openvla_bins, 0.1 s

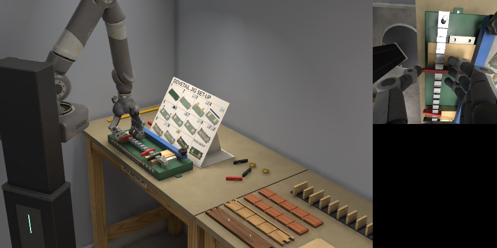R -264 47 2288, -1 91 42, 81 -24 54, 63, tips 0 -44 176, 30 38 178, 0 43 178, -30 38 178. Base. Camera 1053, 0 -91 -40

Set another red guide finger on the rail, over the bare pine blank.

128 128 128 128 128 128 80 128 128 128 128 128 128 128 128 128 128 128 128 128 128 128
